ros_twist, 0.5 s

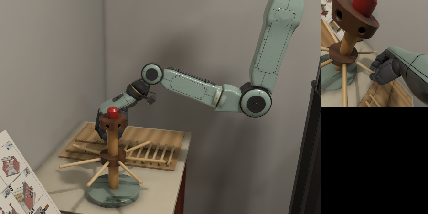R 592 88 137, 6 1 -100, 94 33 6, 4, tips 19 45 148, 31 68 149, 7 68 149, -14 51 68. Camera 246 1213 712, 15 -92 -36, -98 -17 3

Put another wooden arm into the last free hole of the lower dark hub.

twist: {linear: {x: -0.016, y: 0.044, z: 0.000}, angular: {x: 0.01, y: -0.01, z: 0.00}}
gripper: {position: 0.000}
thumb: {thumb_x: 0.000, thumb_y: 0.000, thumb_z: 0.000}
index: {index_x: 0.000, index_y: 0.000, index_z: 0.000}
middle: {middle_x: 0.000, middle_y: 0.000, middle_z: 0.000}
ring: {ring_x: 0.000, ring_y: 0.000, ring_z: 0.000}
